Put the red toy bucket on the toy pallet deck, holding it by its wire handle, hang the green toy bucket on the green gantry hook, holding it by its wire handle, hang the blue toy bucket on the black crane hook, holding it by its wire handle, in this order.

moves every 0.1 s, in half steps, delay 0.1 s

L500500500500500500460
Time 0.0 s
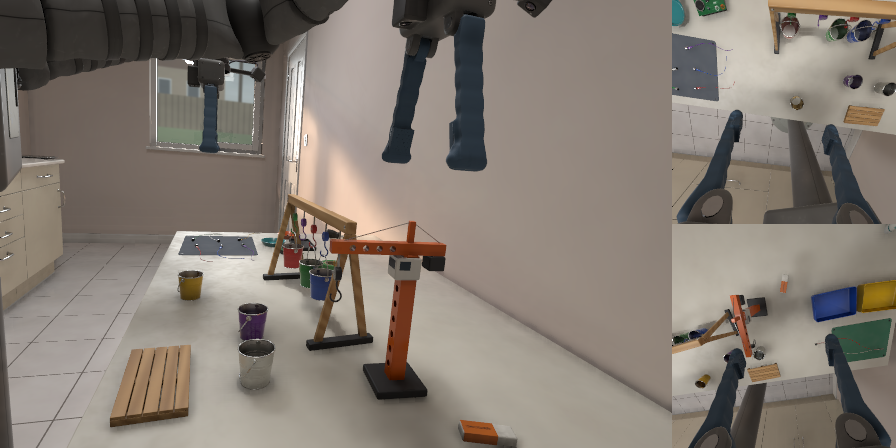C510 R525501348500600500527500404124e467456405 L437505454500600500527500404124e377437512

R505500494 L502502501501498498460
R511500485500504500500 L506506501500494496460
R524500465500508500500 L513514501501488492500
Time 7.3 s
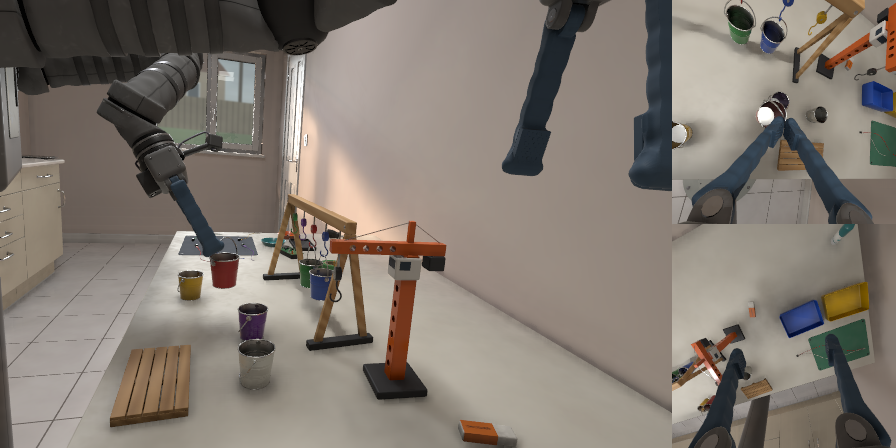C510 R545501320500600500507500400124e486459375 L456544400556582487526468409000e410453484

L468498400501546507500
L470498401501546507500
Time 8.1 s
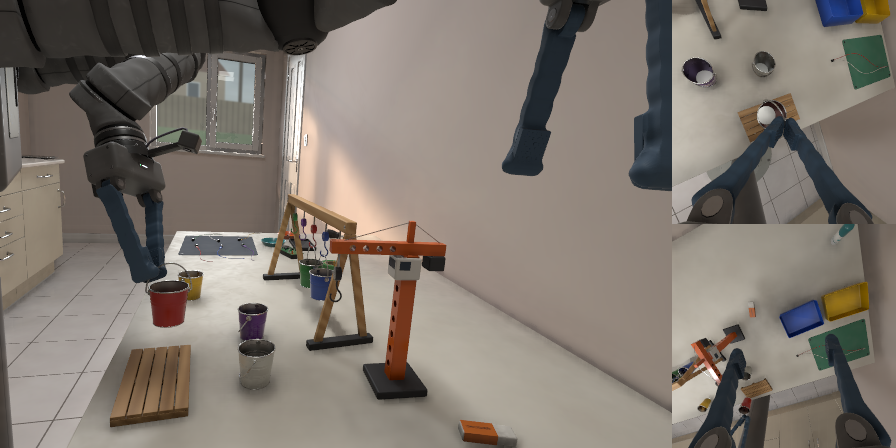C510 R545501320500600500507500400124e486459375 L446546367536586465479471407000e417453467

L494546484
L498528495
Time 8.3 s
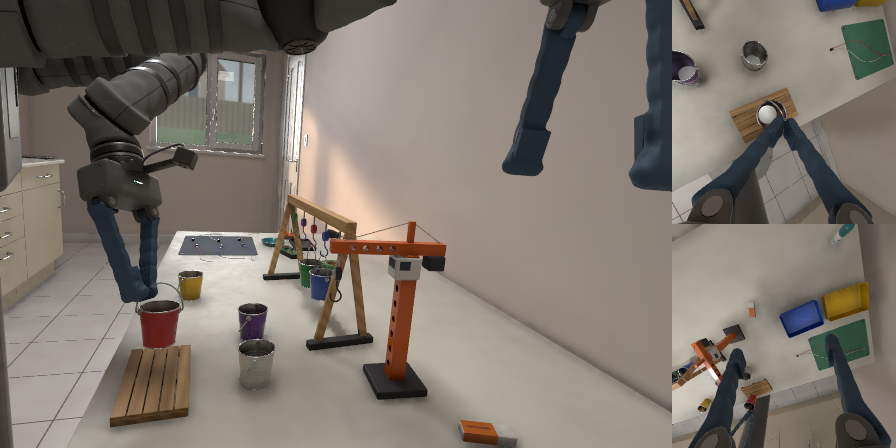C510 R545501320500600500507500400124e486459375 L445551364533587463474471408000e418457464

hold
hold
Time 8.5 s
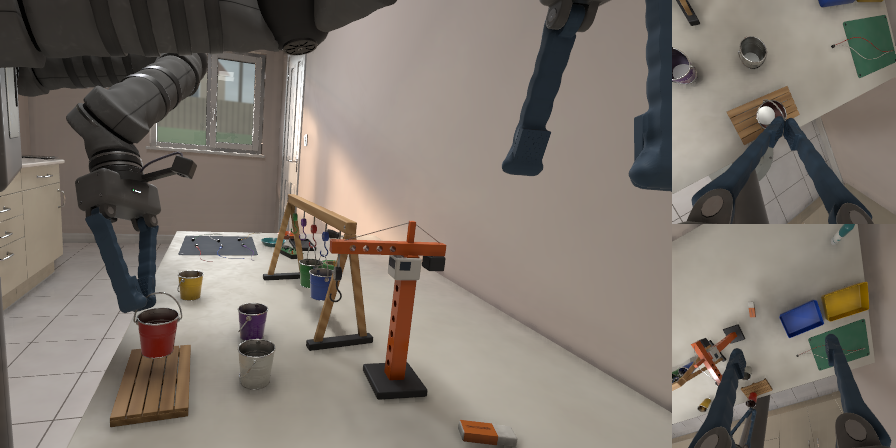C510 R545501320500600500507500400124e486459375 L445553364533587463474471408000e419459463

hold
hold
L501510498
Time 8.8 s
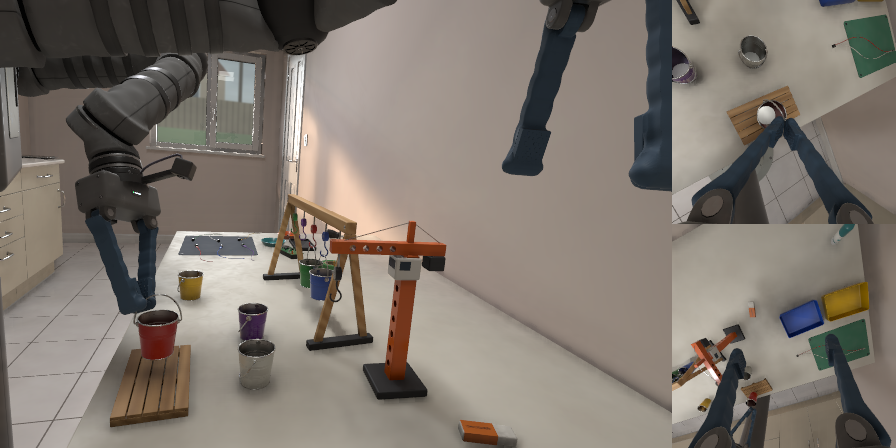C510 R545501320500600500507500400124e486459375 L445554364533587463474471408000e419460463

L500518496
L501526494
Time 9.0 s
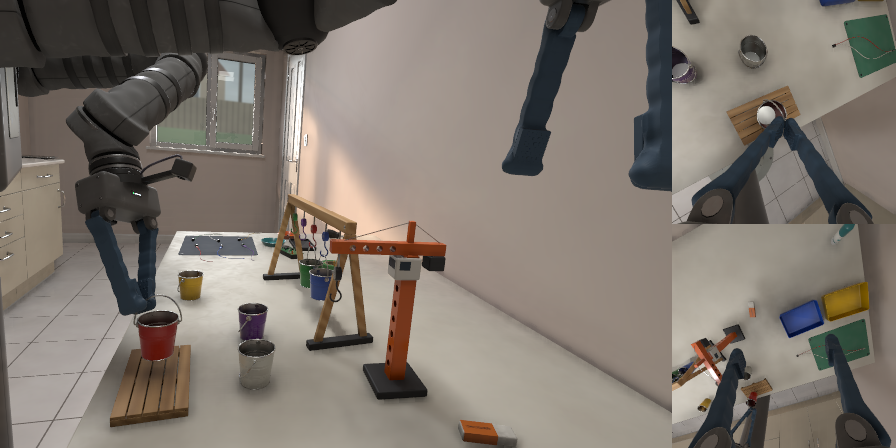C510 R545501320500600500507500400124e486459375 L445554364533587463474471408000e419460463

L499528493
L500524496
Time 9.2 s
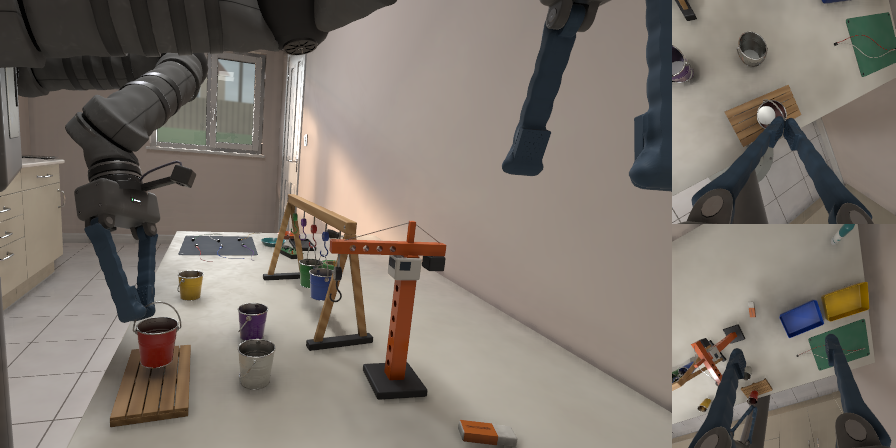C510 R545501320500600500507500400124e486458375 L445557363533587463474471408000e420461462

L501520498
L500514500
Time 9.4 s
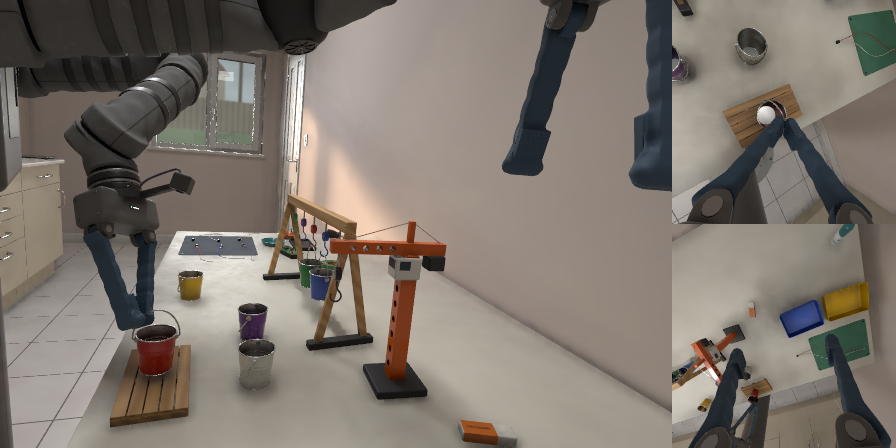C510 R545501320500600500507500400124e486458375 L445559363533587463474471408000e420463461

L500510500
hold
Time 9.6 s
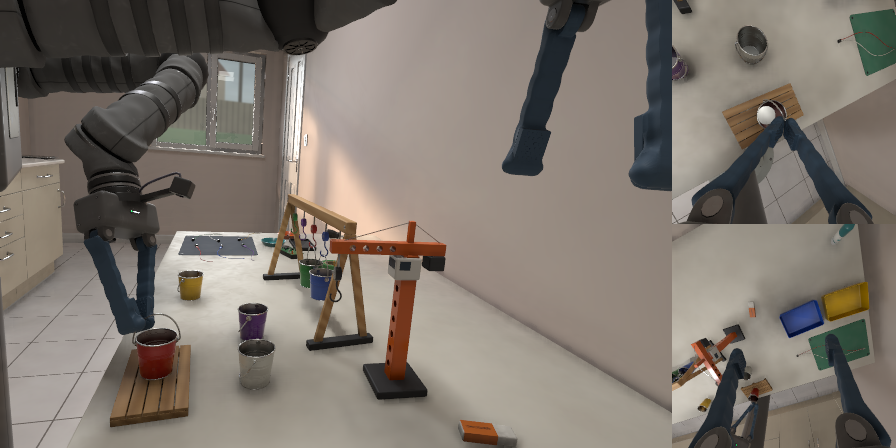C510 R545501320500600500507500400124e486459375 L445560363533587463474471408000e420464461

hold
hold
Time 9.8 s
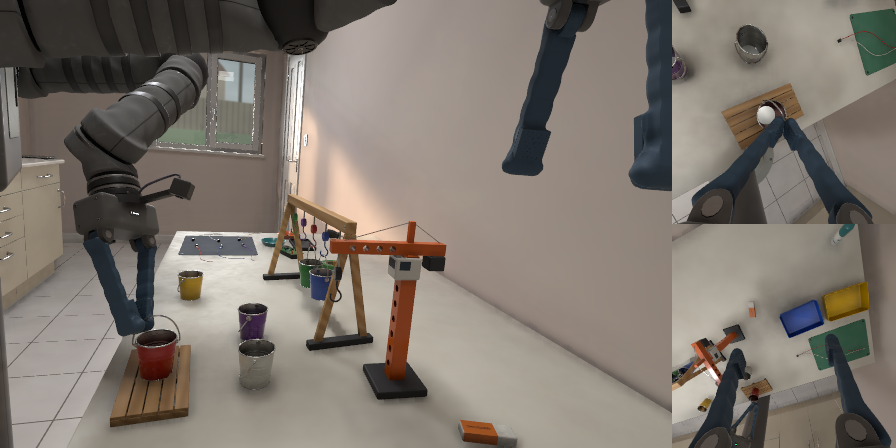C510 R545501320500600500507500400124e486459375 L445560363533587463474471408000e420465461

L500502500500500500510
L500502500500500500507
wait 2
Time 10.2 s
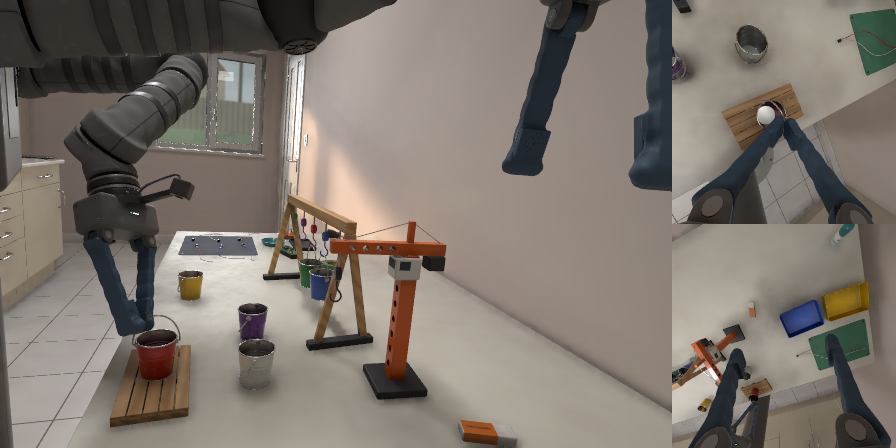C510 R545501320500600500507500400124e486459375 L445560363534587463474471408000e420465461

hold
hold
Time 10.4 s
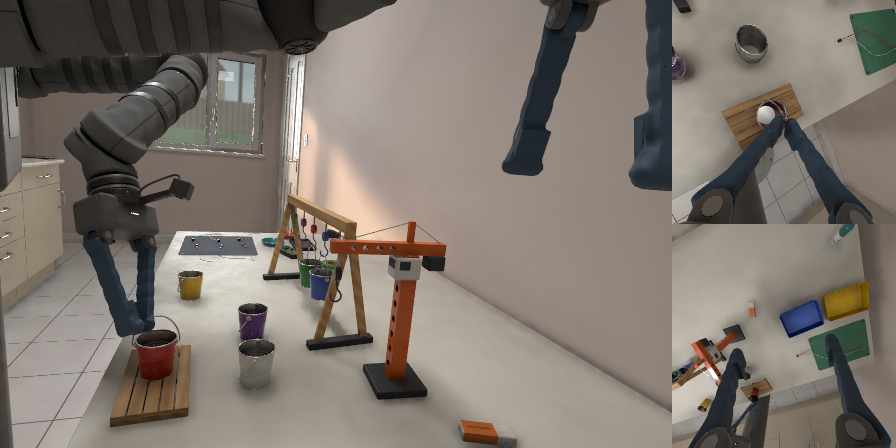C510 R545501320500600500507500400124e486459375 L445560363534587463474471408012e420465461

hold
hold
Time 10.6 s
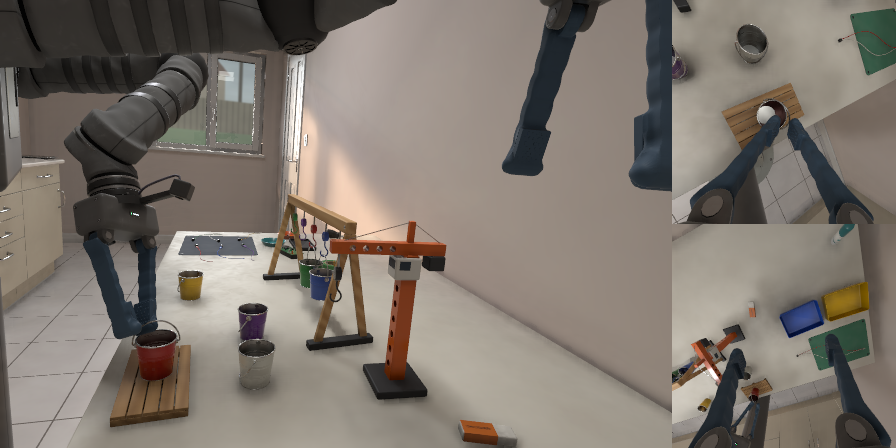C510 R545501320500600500507500400124e486459375 L445560363533587463474471408013e420465461

L498488504
L495474506
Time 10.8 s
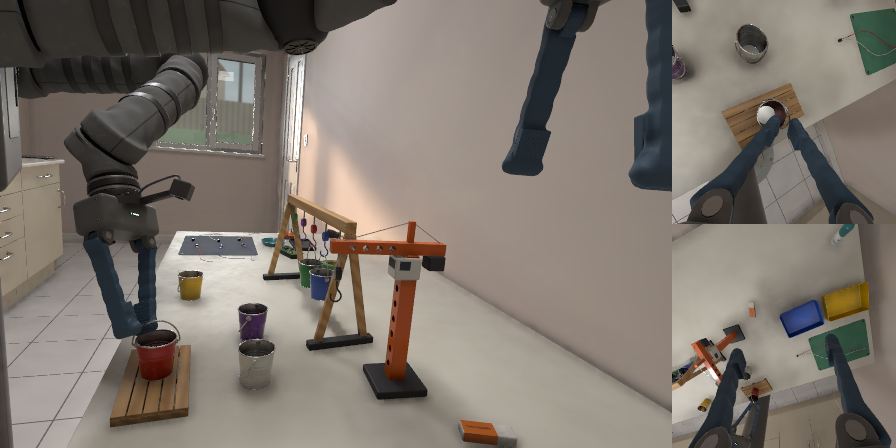C510 R545501320500600500507500400124e486459375 L445560363533587463474471408013e420465461

L492454514
L492440518498496499500
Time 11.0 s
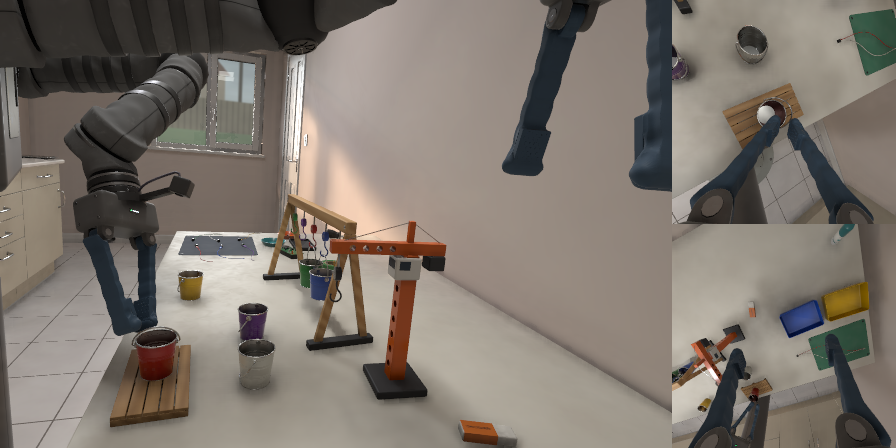C510 R545501320500600500507500400124e486459375 L445559363533587463474471408013e420463461

L503440532498486499500
L517454545497474497500
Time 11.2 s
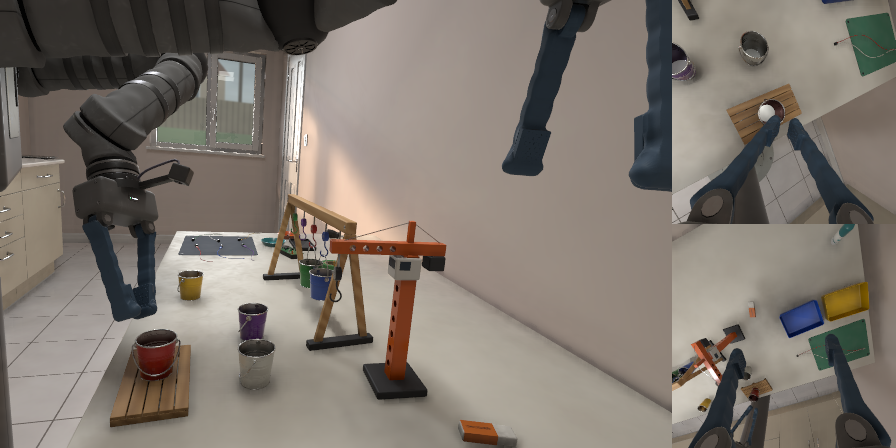C510 R545501320500600500507500400124e486458375 L444554365534586463474471408013e419460463

L532472556498464495500
L539486559498460495500
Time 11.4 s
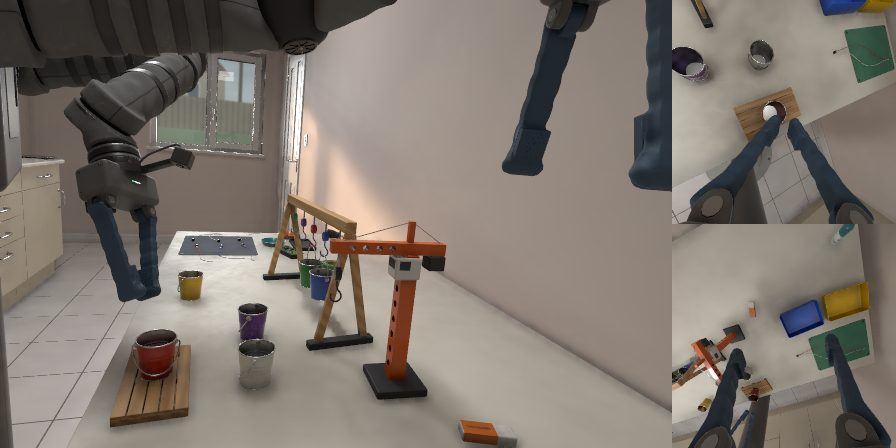C510 R545501320500600500507500400124e486458375 L445549368537586465480470407013e418457466

L545492562498456495500
L544494563498454495500e495506522
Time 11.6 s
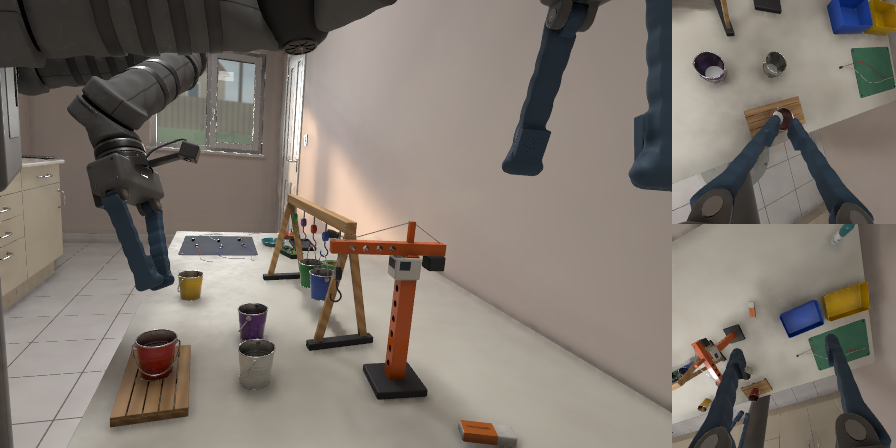C510 R545501320500600500507500400124e486458375 L448548373542585468491470405013e417456469

L544494563499454493500
L544496563499454493500
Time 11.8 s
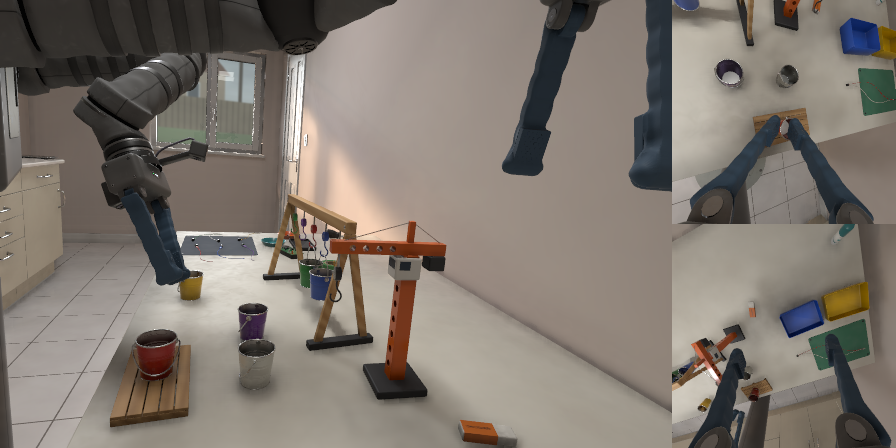C510 R545501320500600500507500400124e486458375 L452547379547584474503469405013e416456471

L544496563499454493500
L544496563497454492500
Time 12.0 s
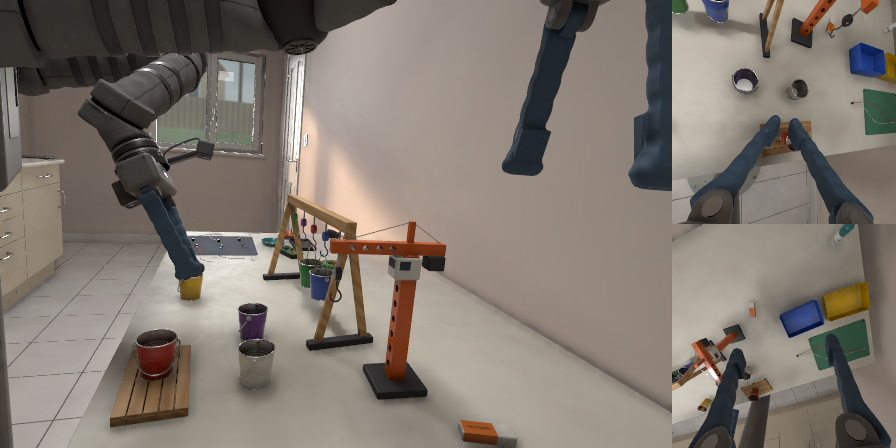C510 R545501320500600500507500400124e486458375 L456547384552583480515468406013e416457472

L545494566497454492500
L545494566499454493500
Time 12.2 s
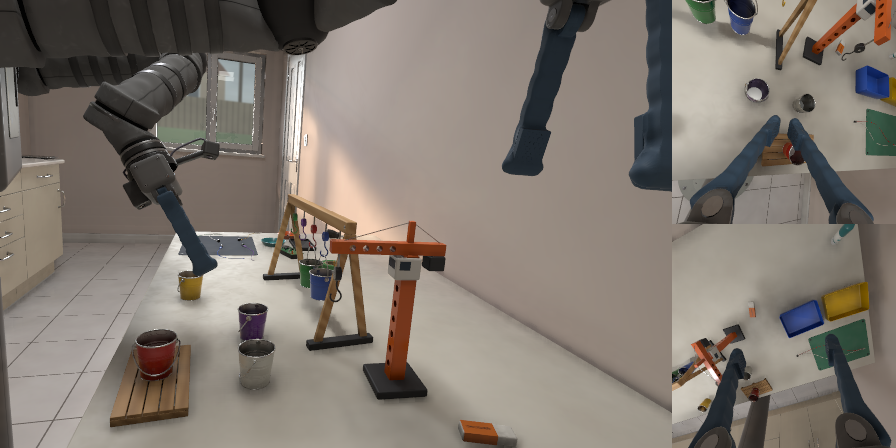C510 R545501320500600500507500400124e486458375 L459546389556582487527467409013e415457473

L545494566498454495500
L544496563498454495500
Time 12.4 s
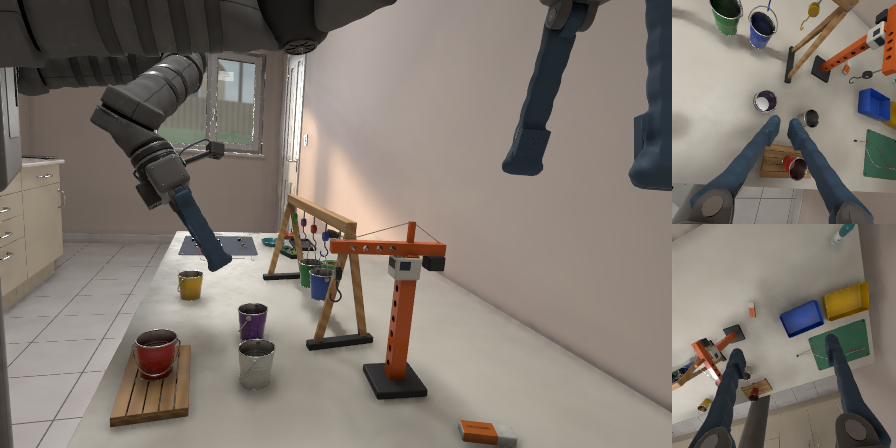C510 R545501320500600500507500400124e486458375 L463546395559581494538465414013e415456474

L544496563499454493500
L542496563499454493500
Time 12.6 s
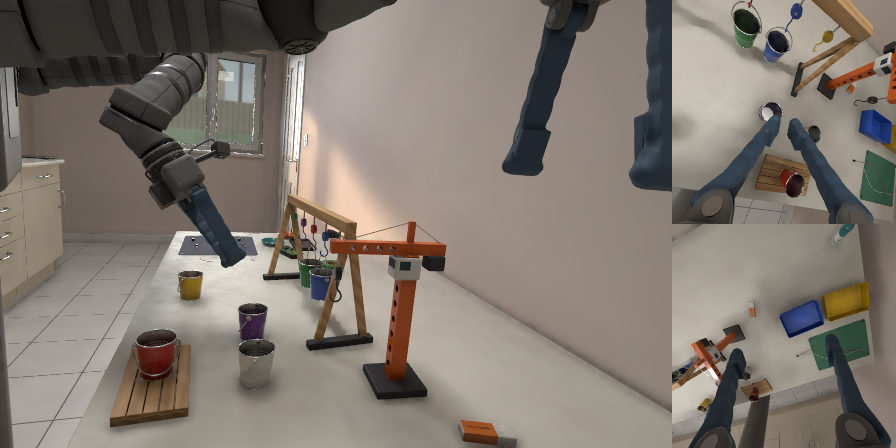C510 R545501320500600500507500400124e486459375 L467546401560580501549464420013e415456474

L541494564499454493500
L541494566499454493500
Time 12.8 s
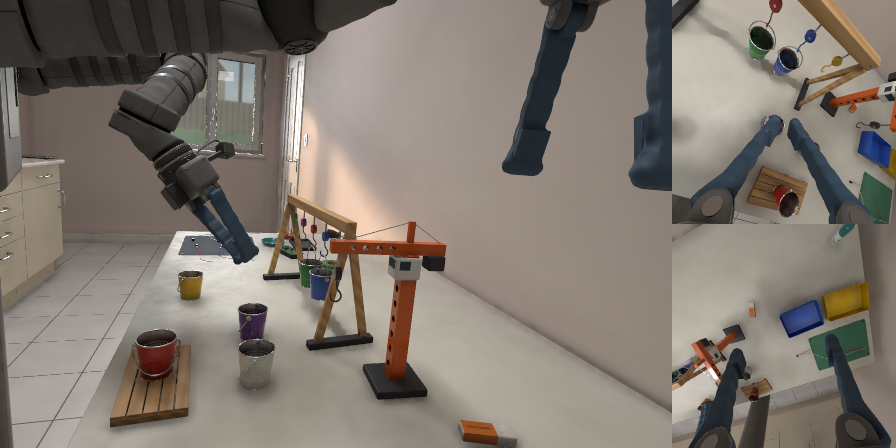C510 R545501320500600500507500400124e486459375 L471545406561579509558463428013e415456473

L541494564499454493500
L541496564499454493500
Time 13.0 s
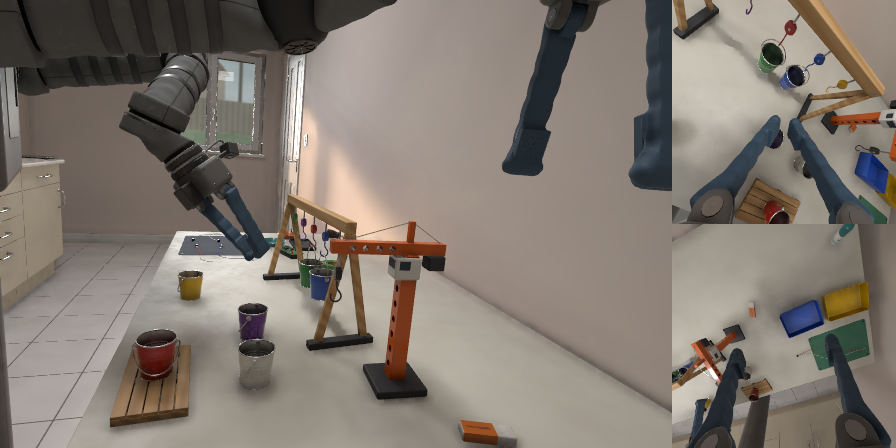C510 R545501320500600500507500400124e486459375 L474545412561578516567461437013e415456473

L542496563496454494500e504512495
L544498563496456494500e504516495
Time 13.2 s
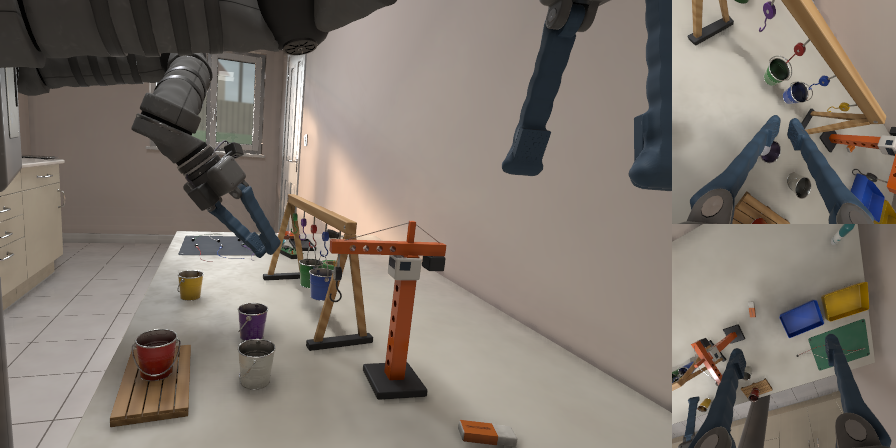C510 R545501320500600500507500400124e486459375 L478544417559577524574459446013e416456472

L551504562498460495500e507522494
L555512558500468496500
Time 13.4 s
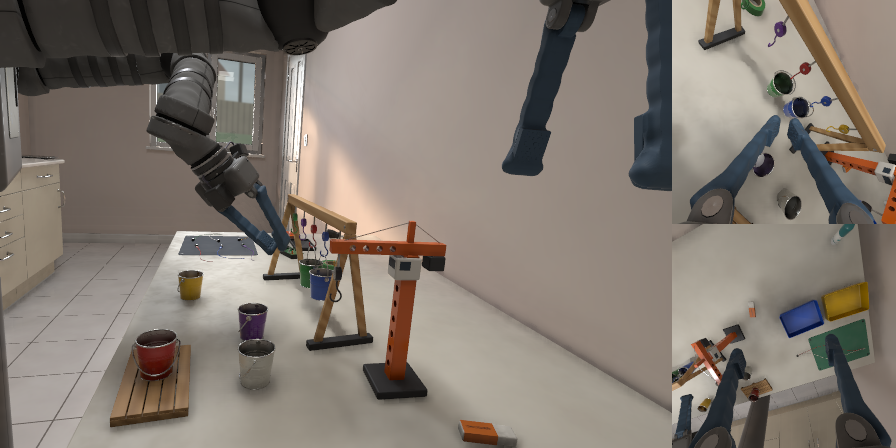C510 R545501320500600500507500400124e486459375 L481544423557576531580458457013e416458472

L549516542500478496500
L536514527
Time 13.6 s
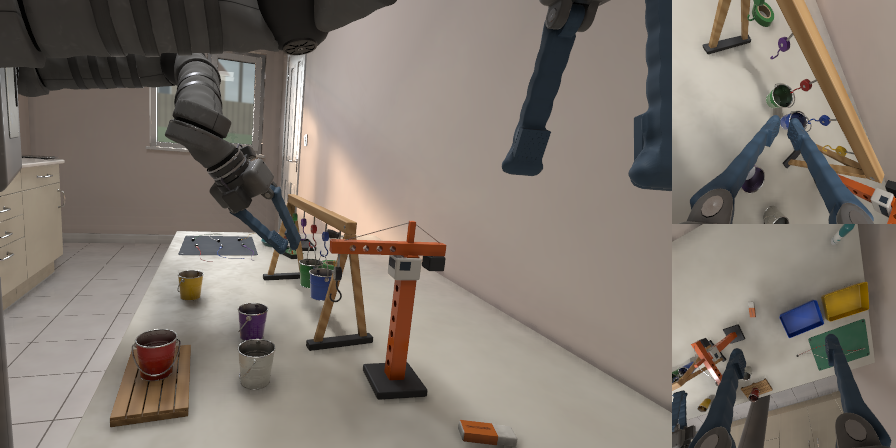C510 R545501320500600500507500400124e486459375 L486545428554576537584457466013e417460471

L520510513
hold
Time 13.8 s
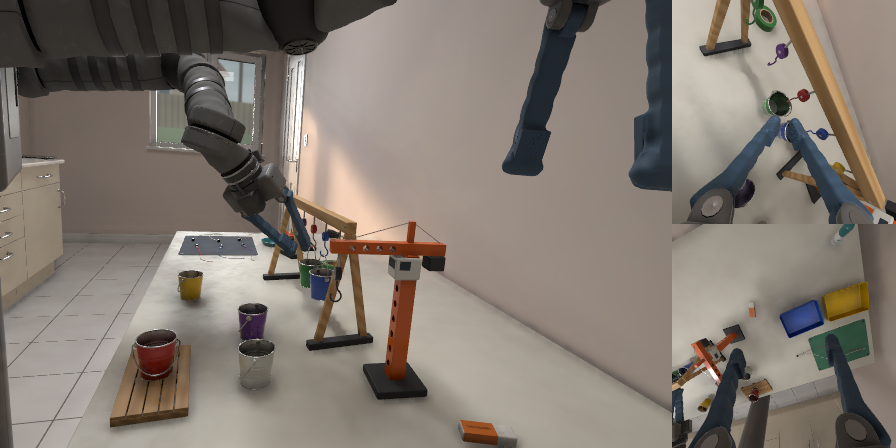C510 R545501320500600500507500400124e486459375 L490546431553575539585456470013e417462470

L505502502
hold
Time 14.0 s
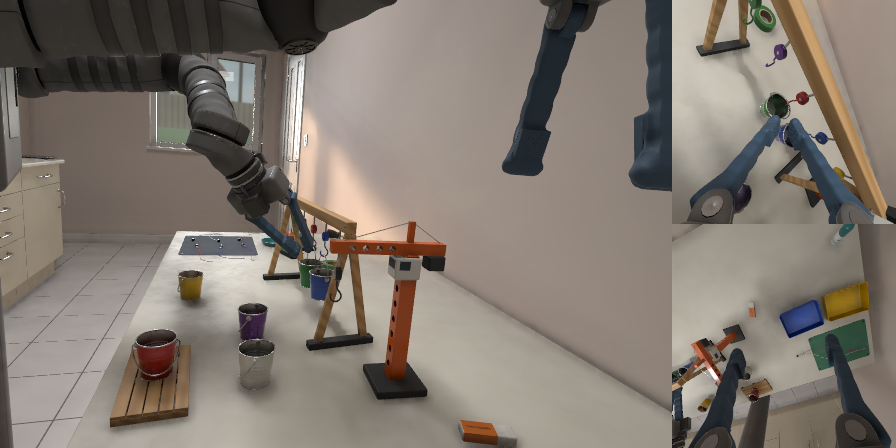C510 R545501320500600500507500400124e486459375 L491547431553575539585455471013e417462470

hold
hold
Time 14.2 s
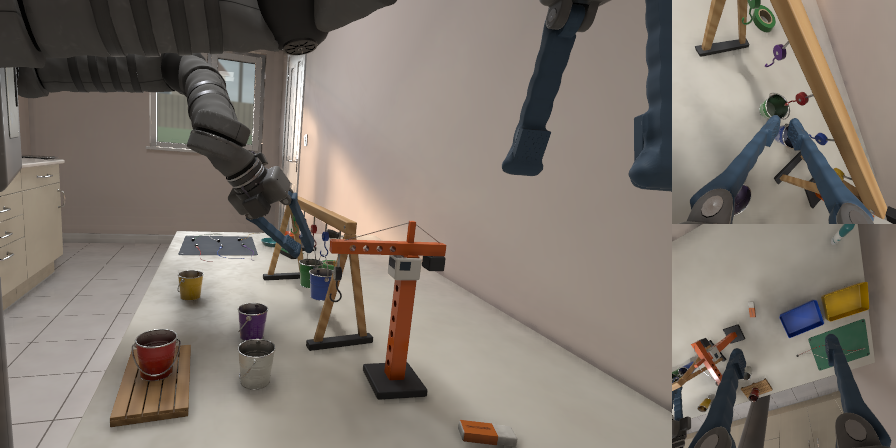C510 R545501320500600500507500400124e486459375 L491547431553575539584455471013e417462470

L505502502
L515506507
L523512512
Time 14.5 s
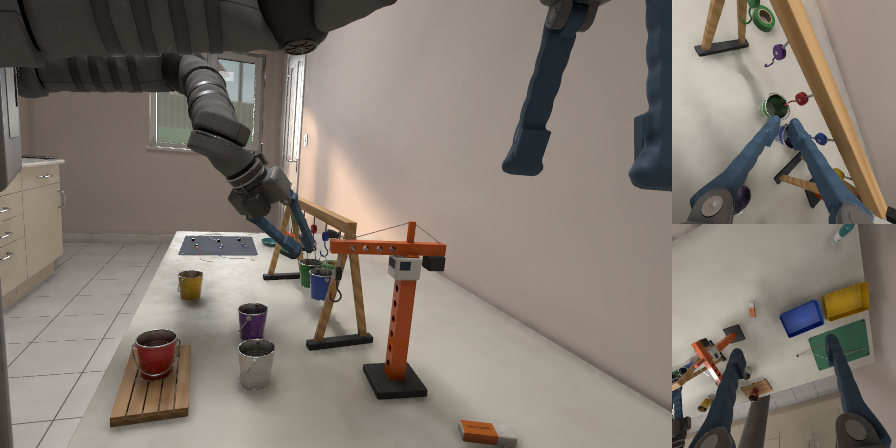C510 R545501320500600500507500400124e486459375 L491547431553575539584455470013e417462470

L528518515
L526522516
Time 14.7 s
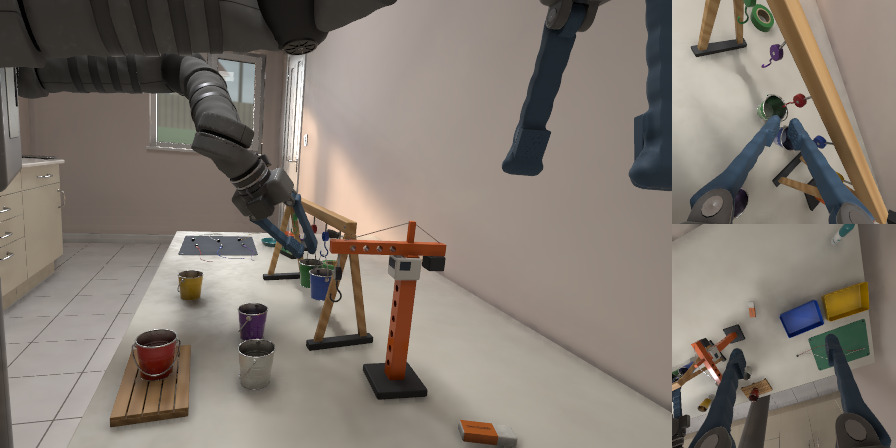C510 R545501320500600500507500400124e486458375 L493548432553575539584455470013e418463470

L520522513
L513516510
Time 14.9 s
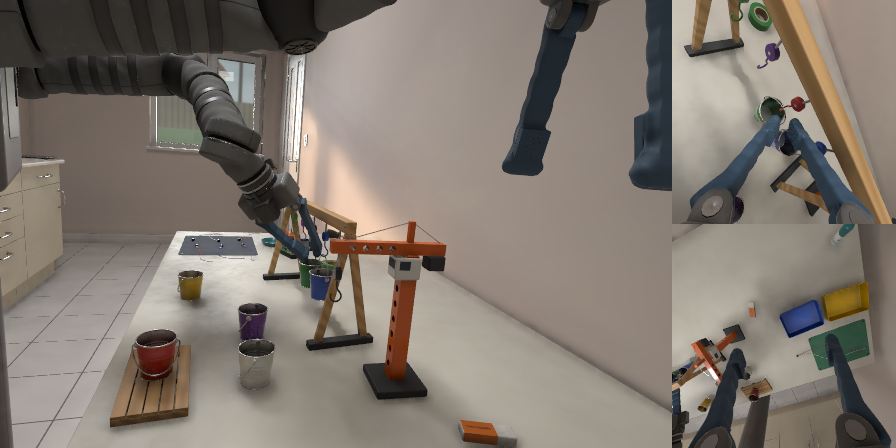C510 R545501320500600500507500400124e486459375 L496550434553575539585455470013e418465470

L508510506
hold
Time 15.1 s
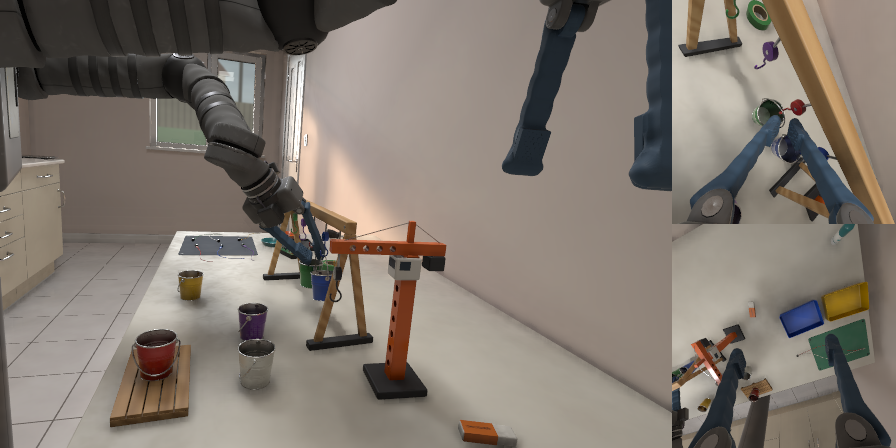C510 R545501320500600500507500400124e486459375 L497551435553575539585455471013e418467470

hold
hold
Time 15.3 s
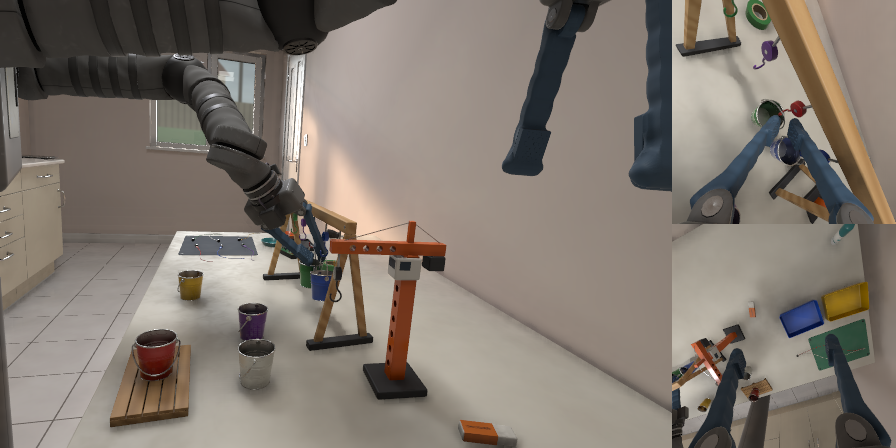C510 R545501320500600500507500400124e486459375 L497552435553575539584455470013e418467470

L500500500500500500487
hold
hold
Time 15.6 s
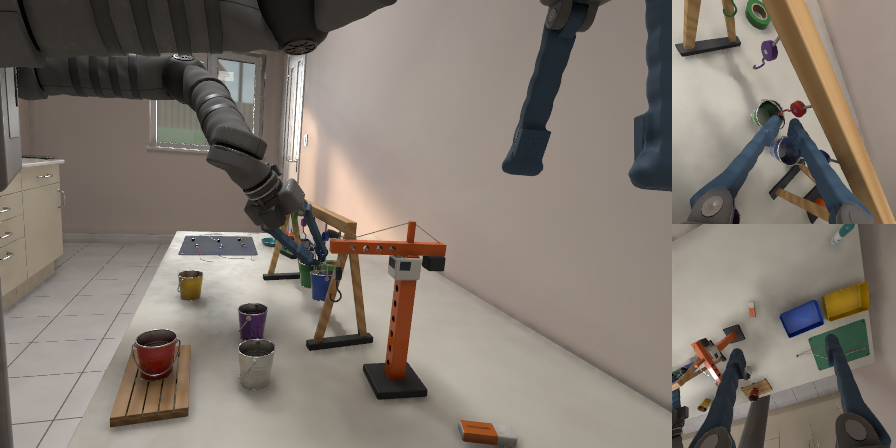C510 R545501320500600500507500400124e486459375 L497552435553575539584455470013e418467470

hold
hold
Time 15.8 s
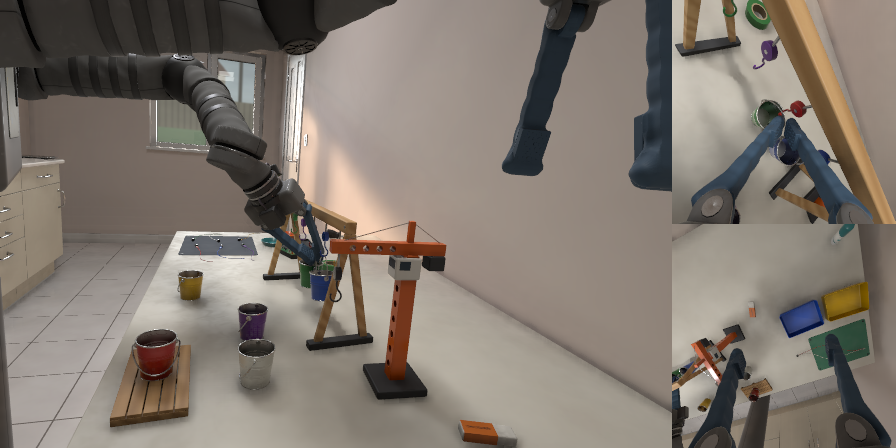C510 R545501320500600500507500400124e486459375 L497552435553575539584455470001e418467470

hold
hold
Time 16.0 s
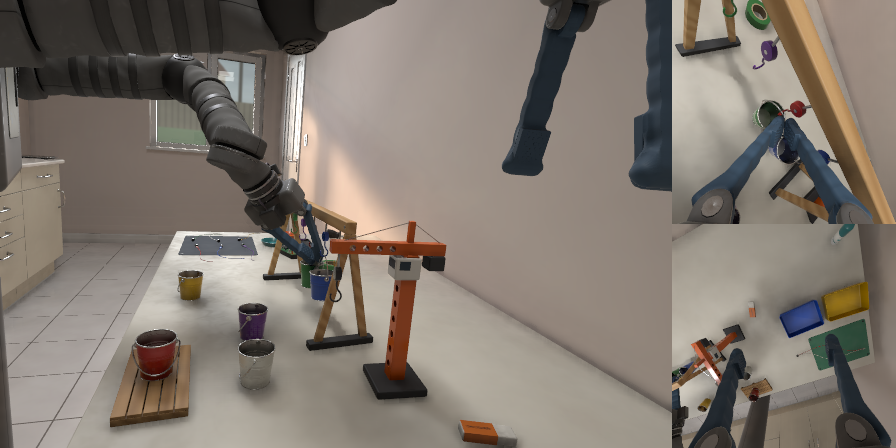C510 R545501320500600500507500400124e486459375 L497552435553575539584455470000e418467470

hold
L500494500
L498488499
L497484497
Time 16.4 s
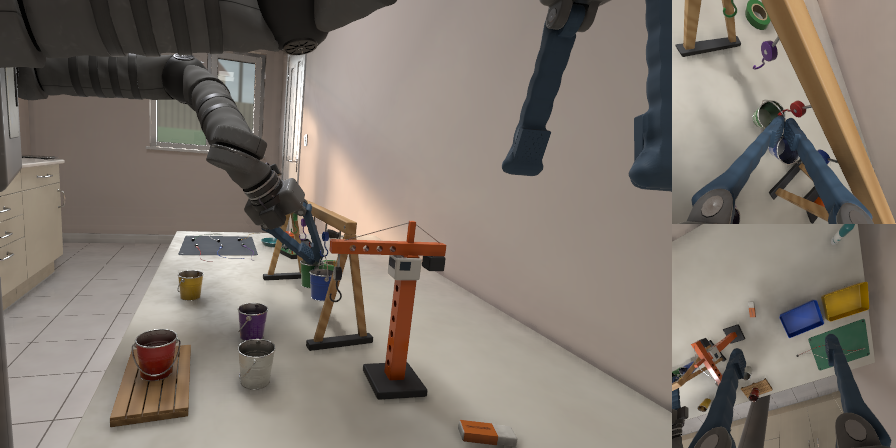C510 R545501320500600500507500400124e486459375 L497551435553575539584455470000e418467470

L494484495
L490486493
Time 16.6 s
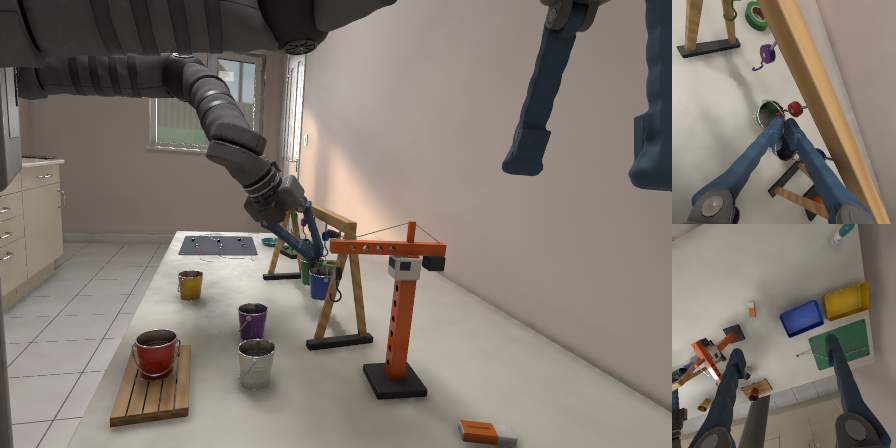C510 R545501320500600500507500400124e486459375 L497550435553575539584455470000e418466471

L484486493
L470488498
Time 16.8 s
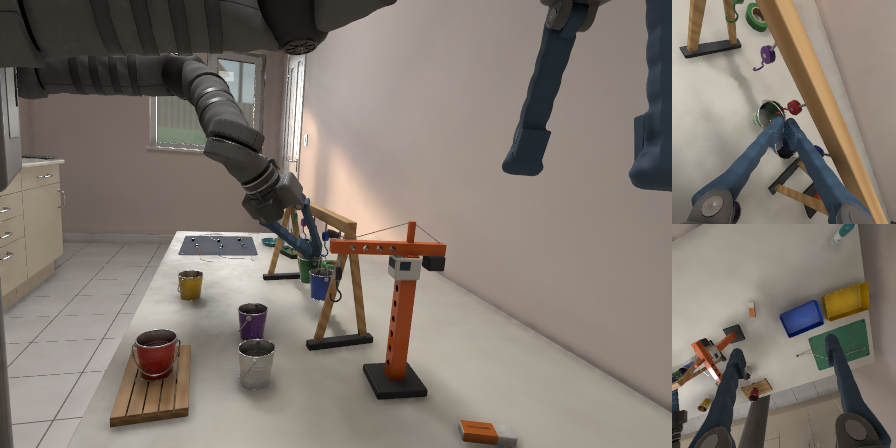C510 R545501320500600500507500400124e486459375 L496549434554575539584455470000e418465471

L457492507
L448496534496498498500
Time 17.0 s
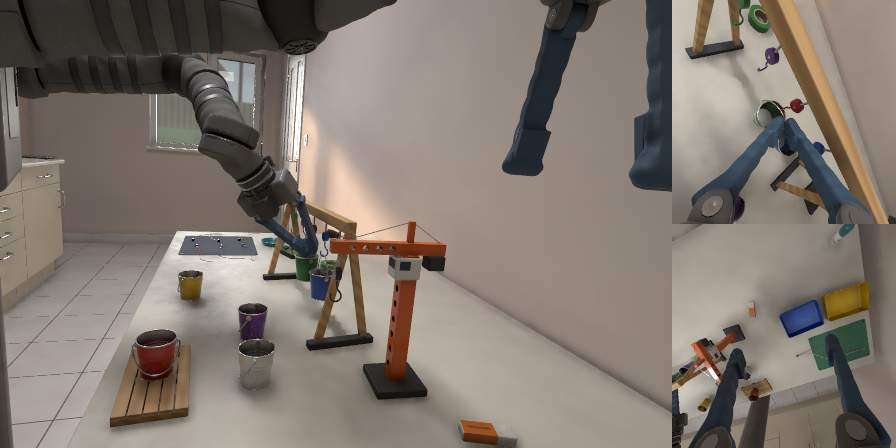C510 R545501320500600500507500400124e486458375 L494548434554575539584455470000e417464471

L445496565495500498500e465466570
L446496592492500499500e451466590
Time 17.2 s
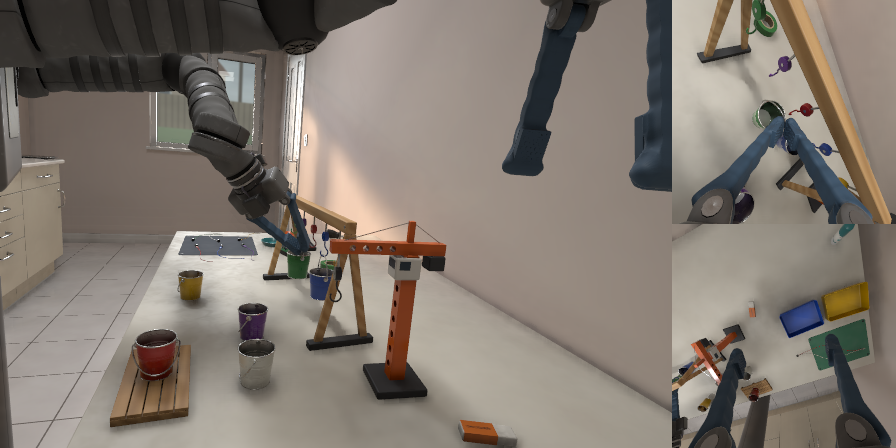C510 R545501320500600500507500400124e486458375 L489547437554575539584454471000e416462474

L449498604492500499500
L458500599
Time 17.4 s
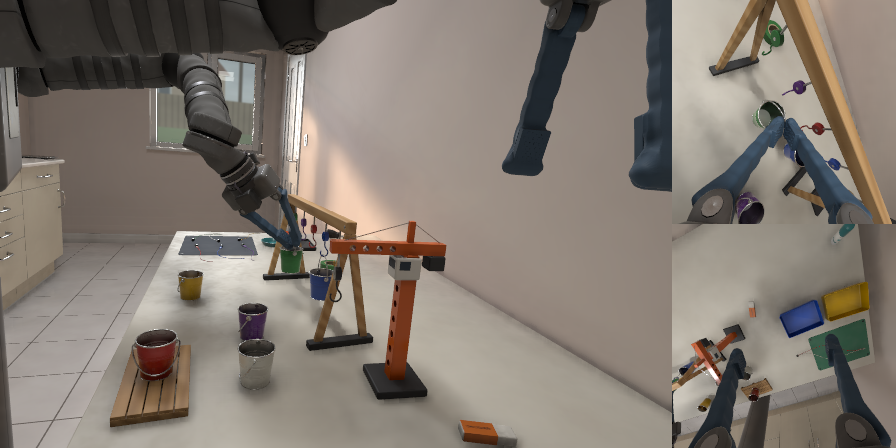C510 R545501320500600500507500400124e486458375 L484547445555575537583453472000e412459481

L467500588494498499500
L482500564
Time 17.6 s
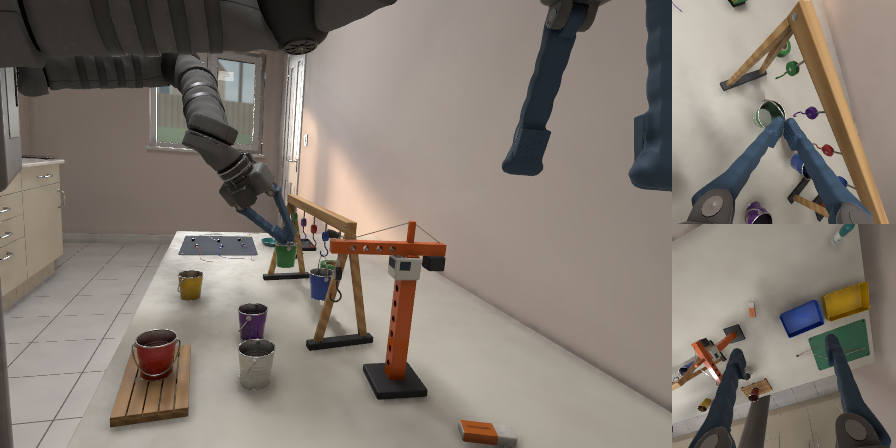C510 R545501320500600500507500400124e486458375 L481547453555576535583452473000e407457490

L493502545
L498502523498500499500
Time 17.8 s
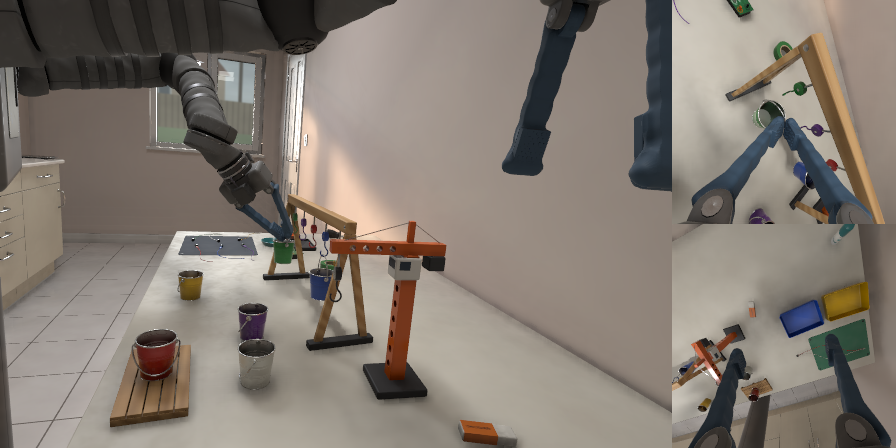C510 R545501320500600500507500400124e486458375 L479547459555576534583451474000e403457496

L501502512
hold
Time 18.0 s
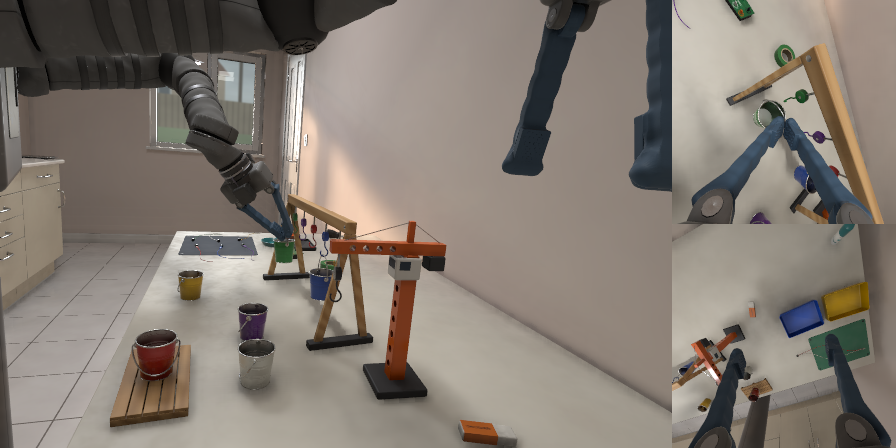C510 R545501320500600500507500400124e486458375 L479547461555576534583451474000e401457498

hold
hold
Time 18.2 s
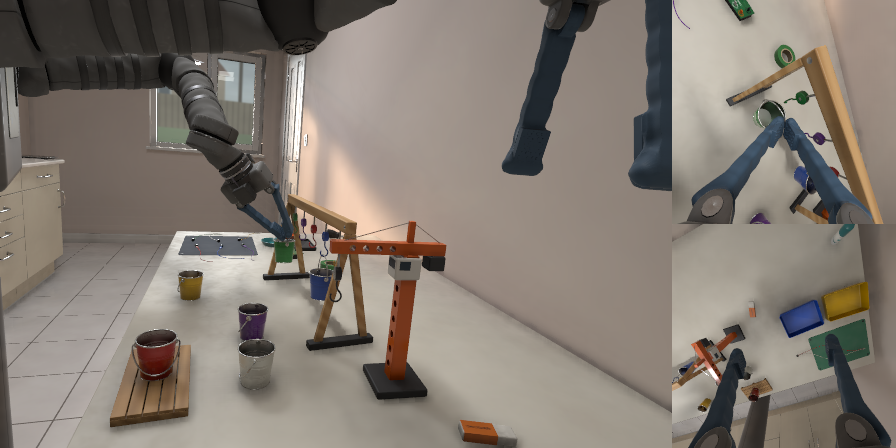C510 R545501320500600500507500400124e486458375 L479547461555576534583451474000e401457498

hold
L506500507509500504500
L511502514515500507500
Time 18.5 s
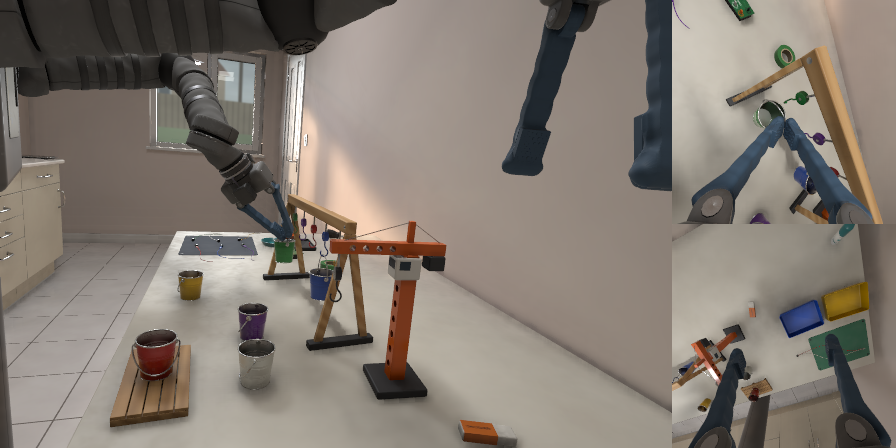C510 R545501320500600500507500400124e486459375 L479547461555576534583451474000e401457498

L517502516515500507500
L519502517
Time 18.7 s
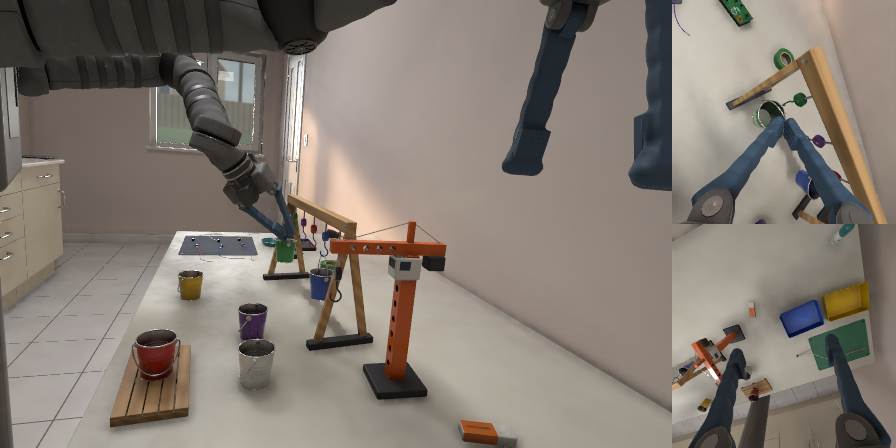C510 R545501320500600500507500400124e486459375 L480548462554575538584454472000e402456496

L518504514
L518508513
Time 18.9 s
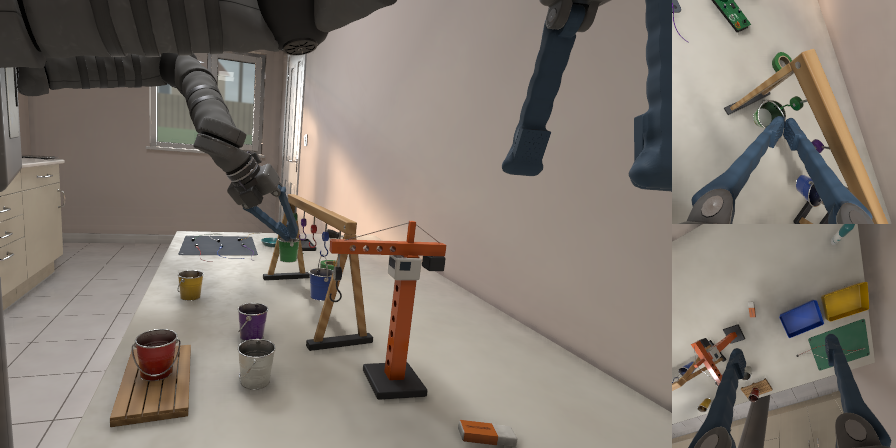C510 R545501320500600500507500400124e486459375 L482548464553575540585456471000e403456495

L516512509
L513516506
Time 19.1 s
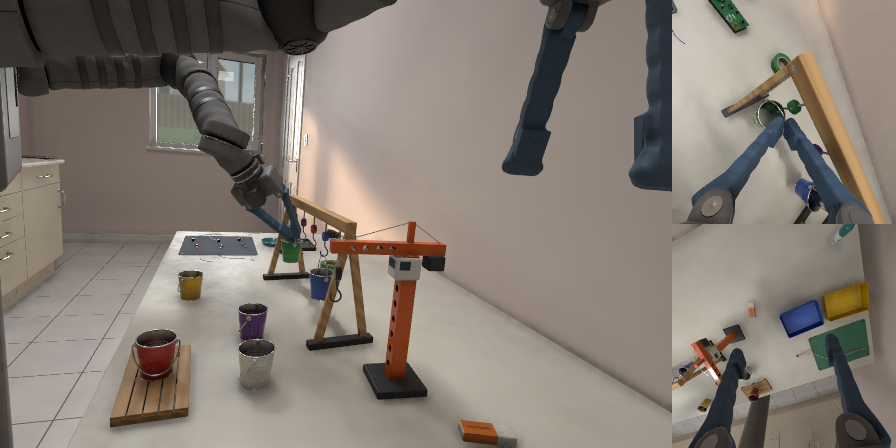C510 R545501320500600500507500400124e486459375 L484548465553575540585456471000e403457495

L507518503
L504518502
